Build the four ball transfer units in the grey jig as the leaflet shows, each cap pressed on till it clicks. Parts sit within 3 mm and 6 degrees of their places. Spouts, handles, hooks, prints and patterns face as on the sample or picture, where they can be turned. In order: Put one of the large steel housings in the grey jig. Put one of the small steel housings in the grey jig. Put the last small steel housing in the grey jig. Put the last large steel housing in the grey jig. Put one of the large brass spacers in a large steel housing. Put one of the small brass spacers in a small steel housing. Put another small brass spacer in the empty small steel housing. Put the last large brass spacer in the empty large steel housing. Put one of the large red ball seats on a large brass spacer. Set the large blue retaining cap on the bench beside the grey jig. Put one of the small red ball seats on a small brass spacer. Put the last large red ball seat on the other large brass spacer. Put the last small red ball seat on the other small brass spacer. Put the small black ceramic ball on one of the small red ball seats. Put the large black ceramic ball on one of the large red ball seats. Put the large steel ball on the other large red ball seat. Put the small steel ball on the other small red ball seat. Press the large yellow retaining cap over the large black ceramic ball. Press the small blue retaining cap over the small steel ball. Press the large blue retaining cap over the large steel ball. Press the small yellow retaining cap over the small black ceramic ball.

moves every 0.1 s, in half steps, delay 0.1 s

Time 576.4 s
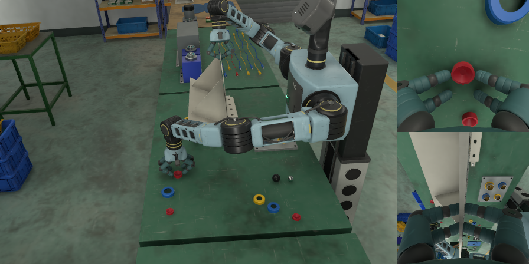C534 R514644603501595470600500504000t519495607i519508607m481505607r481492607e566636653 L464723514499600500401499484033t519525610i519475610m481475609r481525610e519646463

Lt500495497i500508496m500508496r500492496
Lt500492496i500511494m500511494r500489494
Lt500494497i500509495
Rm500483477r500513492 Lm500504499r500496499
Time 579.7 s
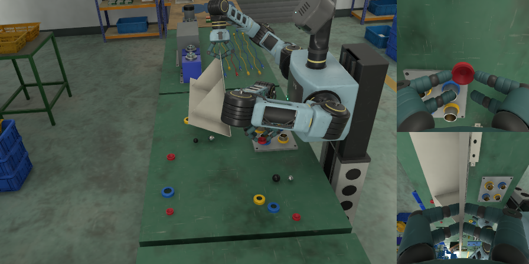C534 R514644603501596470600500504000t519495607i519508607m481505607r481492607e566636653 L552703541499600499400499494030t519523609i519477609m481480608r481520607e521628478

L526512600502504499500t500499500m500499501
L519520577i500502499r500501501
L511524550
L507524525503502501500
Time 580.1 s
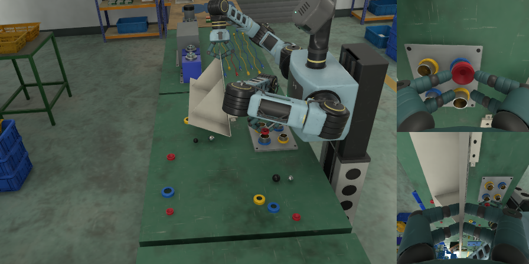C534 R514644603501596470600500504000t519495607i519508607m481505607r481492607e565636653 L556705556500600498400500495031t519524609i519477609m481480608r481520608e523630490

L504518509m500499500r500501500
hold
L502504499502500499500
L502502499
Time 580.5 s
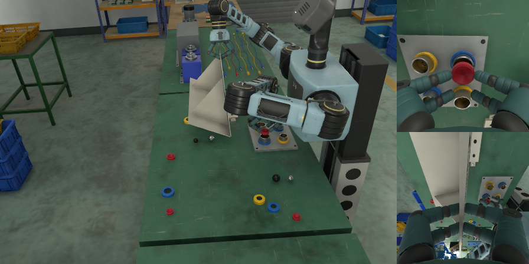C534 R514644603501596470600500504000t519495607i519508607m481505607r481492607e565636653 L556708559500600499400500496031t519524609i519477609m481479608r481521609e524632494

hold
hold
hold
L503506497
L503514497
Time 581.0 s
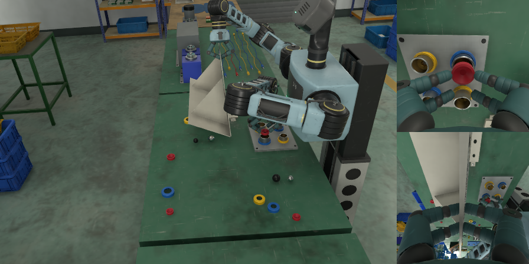C534 R514644603501595470600500504000t519495607i519508607m481505607r481492607e566636653 L556709559500600500400500496031t519524609i519477609m481479608r481521609e524632494

L503518497m500501500
L501518497t500498499
L502516499
L502512499
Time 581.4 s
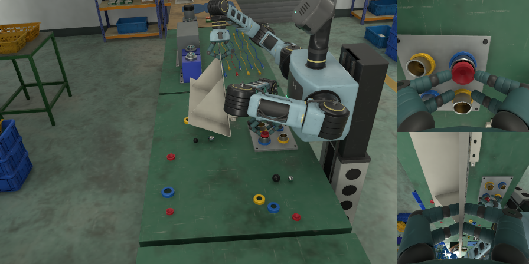C534 R514644603501595470600500504000t519495607i519508607m481505607r481492607e566636653 L556712559500600500400500496031t519524609i519477609m481479608r481521609e524633494

hold
Lt500499500i500501500
hold
Lt500501500i500499500m500499500r500501500
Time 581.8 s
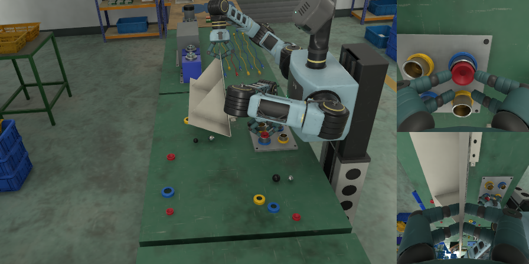C534 R514644603501596470600500504000t519495607i519508607m481505607r481492607e566636653 L556713559500600500400500496031t519524609i519476609m481480608r481521609e524634494

Lt500502501i500498501m500497501r500503501
Lt500503502i500497502m500495501r500504502
Lt500505504i500495504m500493504r500506504
Lt500503502i500497502
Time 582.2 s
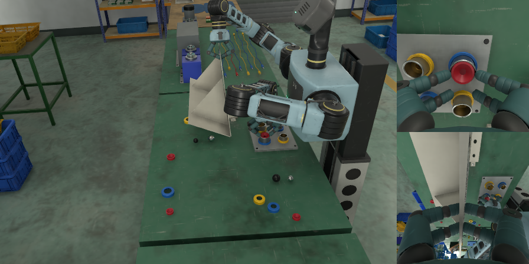C534 R514644603501595470600500504000t519495607i519508607m481505607r481492607e566636653 L556713559500600500400500496036t519526611i519474611m481477609r481524610e524634494

Lr500503502
hold
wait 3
L503492497501508502500t500497497i500503497m500502497r500498497
L501486497501518502500
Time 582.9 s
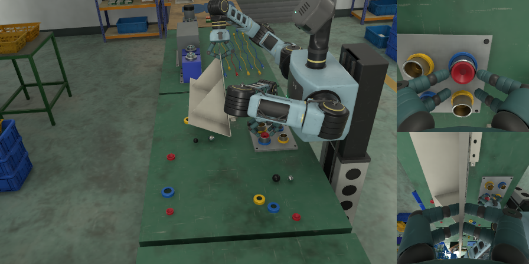C534 R514644603501595470600500504000t519495607i519508607m481505607r481492607e566636653 L556713559500600500400500496040t519528612i519472612m481472612r481528612e524634494

L497484503501530502500m500502498r500498498
L493488508500538500500t500498499i500503499m500503499r500497499
L488492512500544500500t500499500i500501500m500501500r500499500
L487496515500546500500
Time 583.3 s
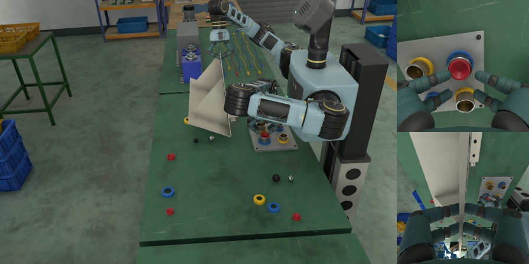C534 R514644603501596470600500504000t519495607i519508607m481505607r481492607e566636653 L555711560500600500401500513033t519525609i519475610m481475610r481525610e524633494

L485498516500538500500t500501500i500499500
L487502515500528500500
L491510509500516500500
L495518504
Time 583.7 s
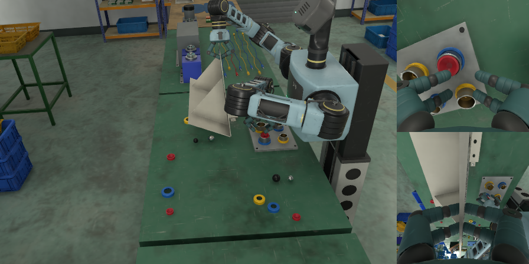C534 R514644603501596470600500504000t519495607i519508607m481505607r481492607e566636653 L553711563500600500406500534034t519525610i519475610m481475610r481524610e524634495

L500522500
L502522499
L501518497
L501516497
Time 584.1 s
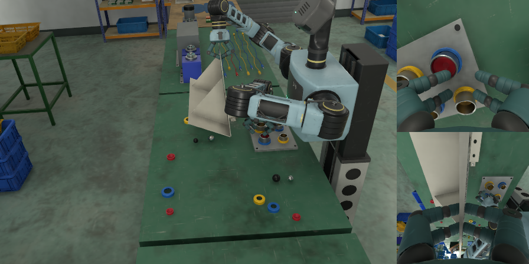C534 R514644603501596470600500504000t519495607i519508607m481505607r481492607e566636653 L552715563500600500407500536034t519525610i519475610m481475610r481524610e524636496

hold
L502506499
L501496502
L503486501
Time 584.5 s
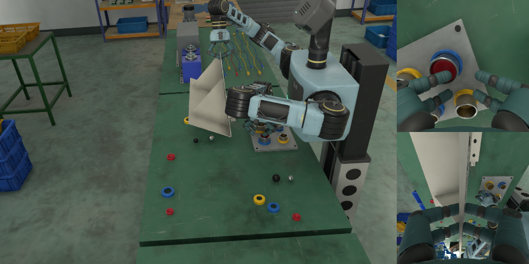C534 R514644602501596470600501504000t519495607i519508607m481505607r481492607e566636653 L552715563500600499407500536033t519525610i519476608m481475610r481524610e524636496

L511476495i500499502
L520468486
L526472480
Rt500509495r500514491 L527480477i500500499
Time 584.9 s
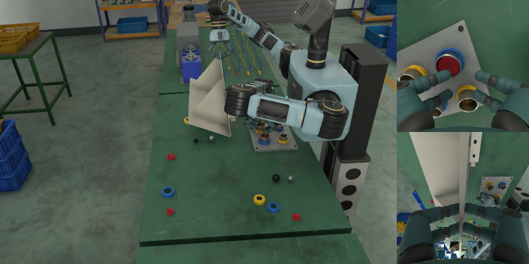C534 R514644603501595470600500504000t519495607i519508607m481505607r481492607e566636653 L554712562500600500407500536034t519525610i519475610m481475610r481524610e524635496

L524488480i500500499
L521494484
L515496489
hold
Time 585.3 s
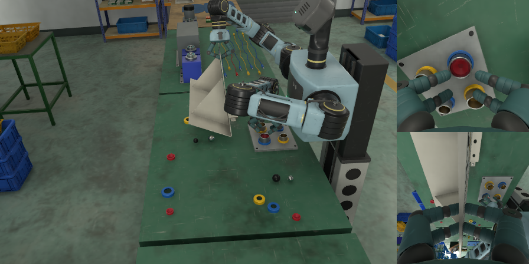C534 R514644603501595470600500504000t519495608i519508607m481505607r481492607e566636653 L557710559500600500407500536034t519525610i519475609m481475610r481524610e524633494

hold
hold
L503500497
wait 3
L503488497t500503502i500497502m500497502r500503502
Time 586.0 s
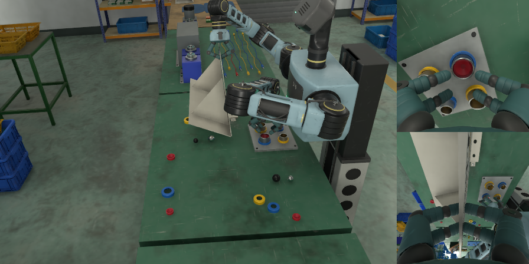C534 R514644603501595470600500504000t519495608i519508607m481505607r481492607e566636653 L558710559500600500407500536034t519525610i519475609m481475610r481524610e524633494

L501480493i500497502
L498480470t500502502i500498502r500503502
L492486444
L486494412i500499501
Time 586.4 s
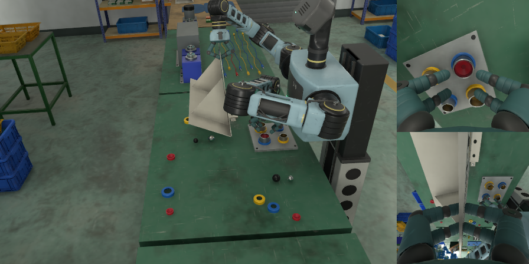C534 R514644603501595470600501504000t519495608i519508607m481505607r481492607e566636653 L558707557500600500407500536038t519527612i519473611m481473612r481527612e524632493

L483496389
L479498376500500500500
L474500374
L462500377
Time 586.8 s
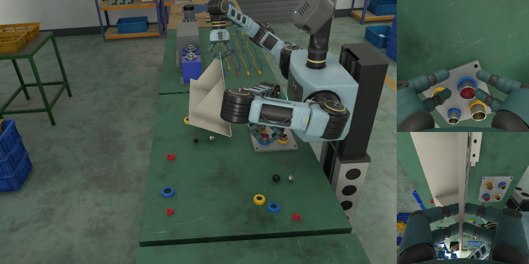C534 R514644603501595470600500504000t519495608i519508607m481505607r481492607e566636653 L554707539500600501407499536039t519528612i519472612m481473612r481528612e520629477

L447500383
L430500393
L415502404
L402500415
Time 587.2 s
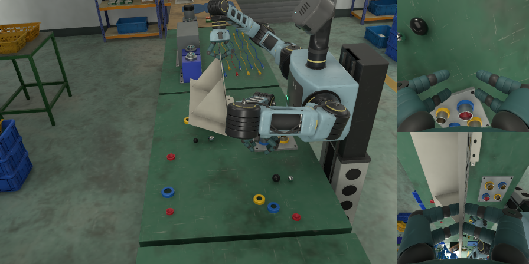C534 R514644603501595470600501504000t519495608i519508607m481505607r481492607e566636653 L545707521500600501407499536039t519528612i519472612m481473612r481528612e522627454

Rt500510493 L394500425e539494408
L387500435
L382500443
L379500451
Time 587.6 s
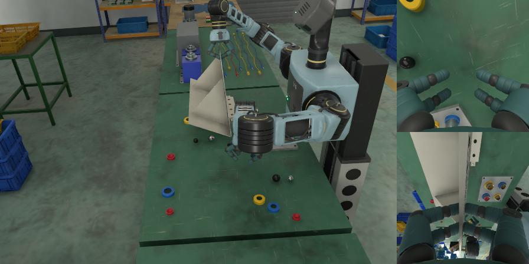C534 R514644603501595470600501504000t519495608i519508607m481505607r481492607e566636653 L527707509500600501407500536039t519528612i519472612m481473612r481528612e528627437

L378500454
L376500455
L376498455
L376498455
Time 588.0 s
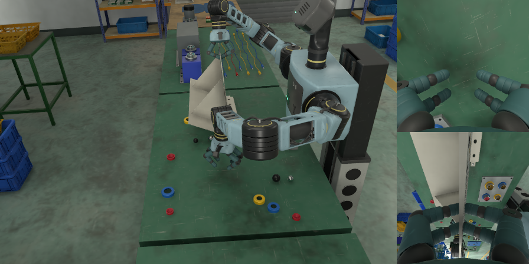C534 R514644603501595470600501504000t519495608i519508607m481505607r481492607e566636653 L507707502500600500407500536039t519528612i519472612m481473612r481528612e531629433

L376498455
L376500455501500502500e484510523
L376502455
L377506457
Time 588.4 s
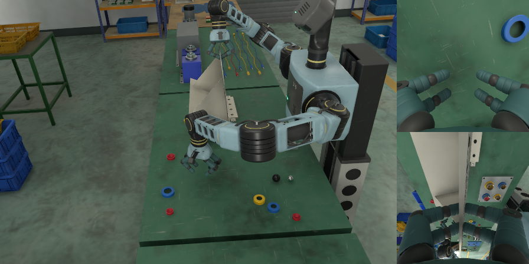C534 R514644603501596470600501504000t519495608i519508607m481505607r481492607e566636653 L486707495501600501407501536039t519528612i519472612m481473612r481528612e530631434

L378510458
L388518461
L398526465
L424534473
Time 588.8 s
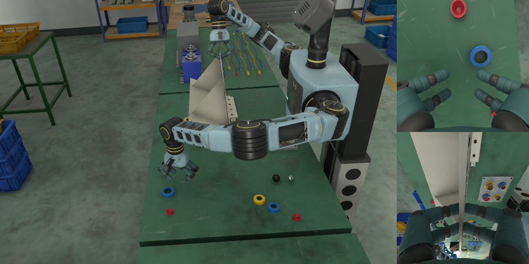C534 R514644603501596470600501504000t519495608i519508607m481505607r481492607e566636653 L466709488501600501407501536039t519528612i519472612m481473612r481528612e525634441

L447538480
L473536488499498503500
L489528494
hold
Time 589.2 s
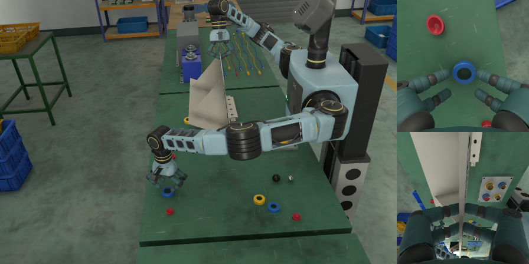C534 R514644603501596470600501504000t519495608i519508607m481505607r481492607e566636653 L457716485501600501406500535039t519528612i519472612m481473612r481528612e522641448

L501508497
hold
hold
hold
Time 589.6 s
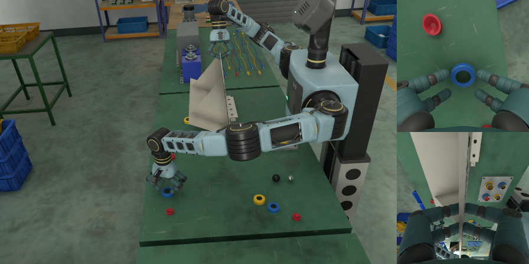C534 R514644603501596470600500504000t519495608i519508607m481505607r481492607e566636653 L457717485500600500406500535039t519528612i519472612m481473612r481528612e522641449

L501508497
L500518496
L500528496
L500530496t500497498i500503498m500503498r500497498
L503526497
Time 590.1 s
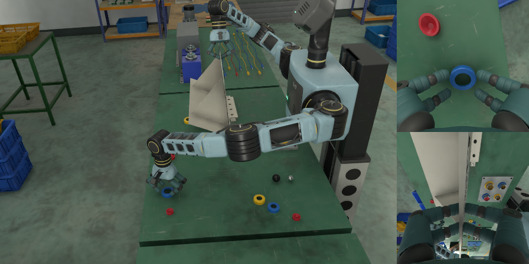C534 R514644603501595470600500504000t519495608i519508607m481505607r481492607e566636653 L457719485500600500406500535039t519528612i519472612m481473612r481528612e522643449

L504516498t500497498i500503498r500497498
L504508498t500497498i500503498m500503498r500497498
Lt500497499i500503499m500503499r500497499
Lt500500499i500499500m500499500r500501500
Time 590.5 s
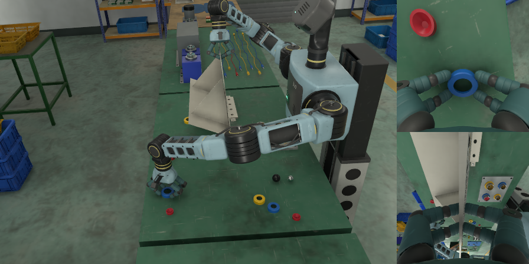C534 R514644603501595470600500504000t519495608i519508607m481505607r481492607e566636653 L457723485500600500406500535033t519524609i519475610m481475610r481525610e522644450

Lt500497498i500505497m500505497r500495497
Lt500493496i500511494m500512494r500489494
Lt500490494i500515491m500516491r500485491
Lt500491495m500514492r500486492
Lt500492496i500513493r500487493
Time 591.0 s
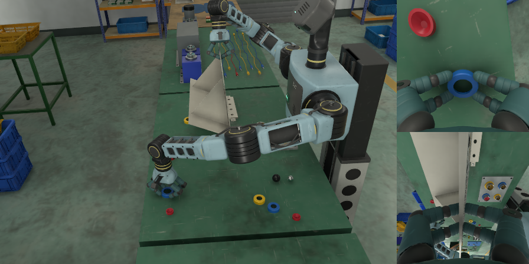C534 R514644603501595470600500504000t519495608i519508607m481505607r481492607e566636653 L457723485500600500406500535028t519522607i519478608m481478609r481522608e522645450

hold
hold
L502488499
L504476500
L515458504
